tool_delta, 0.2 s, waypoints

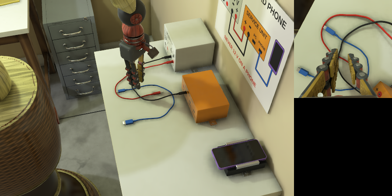R -62 850 853, 1 100 0, 64 -1 77, 21. Camera 921, -3 74 67, 100 3 0

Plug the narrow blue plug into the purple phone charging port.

R519493507500500457500
